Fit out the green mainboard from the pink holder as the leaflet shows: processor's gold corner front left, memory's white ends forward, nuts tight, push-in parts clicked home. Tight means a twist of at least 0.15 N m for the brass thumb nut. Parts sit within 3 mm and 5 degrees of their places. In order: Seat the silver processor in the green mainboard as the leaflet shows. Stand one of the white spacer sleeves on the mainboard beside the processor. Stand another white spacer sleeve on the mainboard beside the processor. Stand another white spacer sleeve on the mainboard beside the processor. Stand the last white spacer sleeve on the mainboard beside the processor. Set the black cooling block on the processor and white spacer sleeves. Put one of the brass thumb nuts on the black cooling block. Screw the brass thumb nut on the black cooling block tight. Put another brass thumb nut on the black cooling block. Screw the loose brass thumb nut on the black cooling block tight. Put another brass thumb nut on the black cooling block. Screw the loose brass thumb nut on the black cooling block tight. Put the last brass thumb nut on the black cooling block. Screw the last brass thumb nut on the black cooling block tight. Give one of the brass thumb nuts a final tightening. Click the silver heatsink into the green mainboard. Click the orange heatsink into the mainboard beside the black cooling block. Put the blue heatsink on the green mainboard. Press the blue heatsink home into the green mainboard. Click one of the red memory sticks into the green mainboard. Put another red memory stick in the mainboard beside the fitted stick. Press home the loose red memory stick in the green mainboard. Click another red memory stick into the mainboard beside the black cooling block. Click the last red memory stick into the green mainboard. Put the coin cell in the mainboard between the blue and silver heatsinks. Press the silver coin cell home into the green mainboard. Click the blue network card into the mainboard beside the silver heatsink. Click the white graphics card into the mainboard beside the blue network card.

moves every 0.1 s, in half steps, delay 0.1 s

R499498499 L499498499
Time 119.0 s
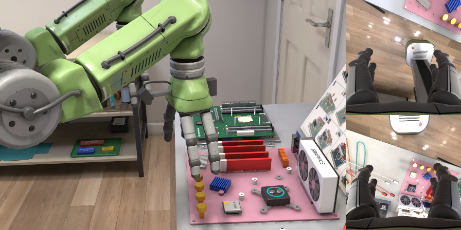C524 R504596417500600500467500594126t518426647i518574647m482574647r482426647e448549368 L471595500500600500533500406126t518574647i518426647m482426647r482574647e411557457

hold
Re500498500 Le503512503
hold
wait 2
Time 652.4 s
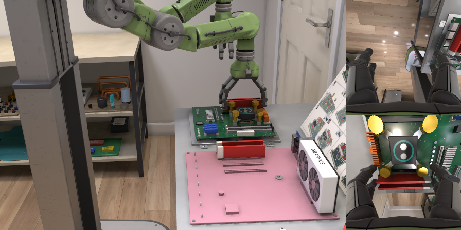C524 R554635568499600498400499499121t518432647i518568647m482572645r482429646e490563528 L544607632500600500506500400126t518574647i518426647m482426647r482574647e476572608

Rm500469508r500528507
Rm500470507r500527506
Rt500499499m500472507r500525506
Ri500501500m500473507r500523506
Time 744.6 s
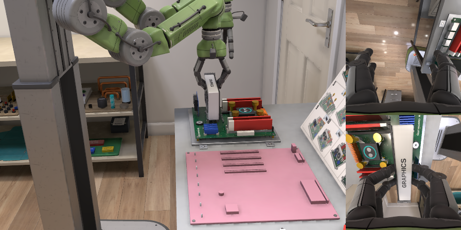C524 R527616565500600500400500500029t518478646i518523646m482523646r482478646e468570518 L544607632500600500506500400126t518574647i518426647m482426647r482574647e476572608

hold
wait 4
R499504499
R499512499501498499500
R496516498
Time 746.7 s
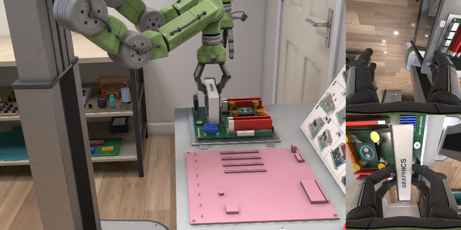C524 R527620566500600500400500499029t518478645i518523645m482523645r482478646e468572518 L544607633500600500506500400126t518574647i518426647m482426647r482574647e476572608

hold
Rt500524490i500467484m500466484r500534483
Rt500508497i500488496m500488496r500513496
Rt500499500i500500501m500500501r500500501
Rt500499500i500501500m500501500r500499500
R497496497t500499500i500501500m500501500r500499500
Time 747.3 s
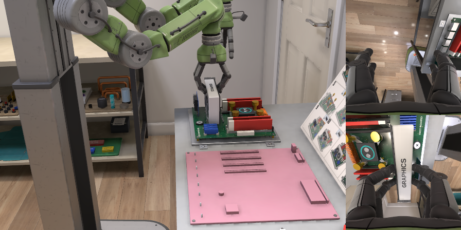C524 R527620566501600500400501499032t518476646i518524646m482524646r482477647e468572518 L544607632500600500506500400126t518574647i518426647m482426647r482574647e476572608

Rt500498500i500501499m500501499r500499499
Rt500495500i500504499m500504499r500494499
Rt500494500i500504500m500504500r500494500
Rt500496501i500504501
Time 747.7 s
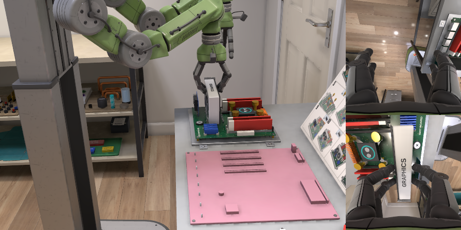C524 R527619565501600500400501499038t518473646i518527646m482527646r482474646e468572518 L544607632500600500506500400126t518574647i518426647m482426647r482574647e476572608

Rm500502501
hold
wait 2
R500480497t500498500i500503500m500503500r500497500
R502462490t500492500i500508500m500508500r500492500
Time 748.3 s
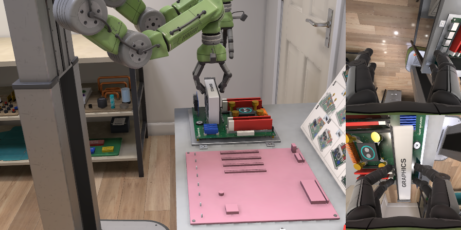C524 R527620565501600500400501499046t518469647i518531647m482531647r482469647e468572518 L544607632500600500506500400126t518574647i518426647m482426647r482574647e476572608

R513450469t500487500i500513500m500513500r500487500
R525450444t500484500i500517500m500517500r500483500
R537458420t500488500i500513500m500513500r500487500
R545468404t500493500
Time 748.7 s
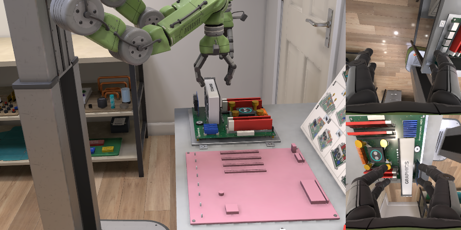C524 R530611560501600501400501499071t518456647i518543647m482543647r482457647e469569516 L544607632500600500506500400126t518574647i518426647m482426647r482574647e476572608

R547476397499500501500
R548480396
R548482399i500501500r500499500
R545482404
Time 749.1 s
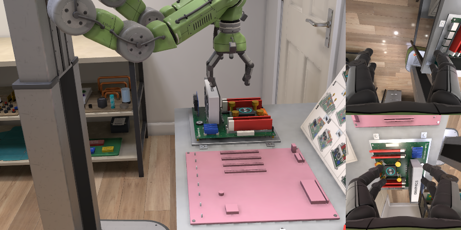C524 R541605537500600501400500499085t518449647i518550647m482550647r482450647e472564510 L544607632500600500506500400126t518574647i518426647m482426647r482574647e476572608

R538486417
R530494435
R519504456
R510510475
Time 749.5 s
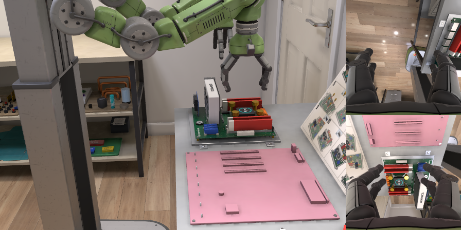C524 R549603521500600501400500499085t518449647i518551647m482550647r482449647e476562506 L544607632500600500506500400126t518574647i518426647m482426647r482574647e476572608

R502510490
hold
hold
hold
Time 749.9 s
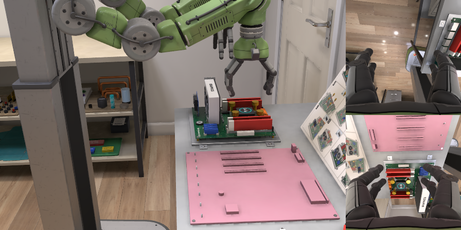C524 R550605519500600500400500499086t518449647i518551647m482550647r482449647e476563506 L544607632500600500506500400126t518574647i518426647m482426647r482574647e476572608

hold
hold
hold
hold
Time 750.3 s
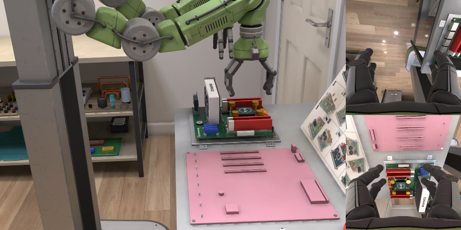C524 R550605519500600500400500499086t518449647i518551647m482550647r482449647e476563506 L544607632500600500506500400126t518574647i518426647m482426647r482574647e476572608

hold
hold
hold
hold
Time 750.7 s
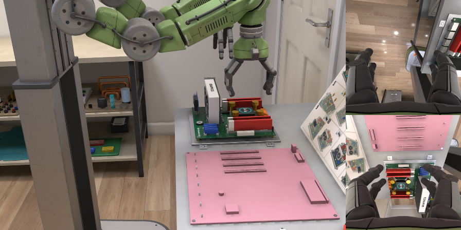C524 R550605519500600500400500499086t518449647i518551647m482550647r482449647e476563506 L544607632500600500506500400126t518574647i518426647m482426647r482574647e476572608

done
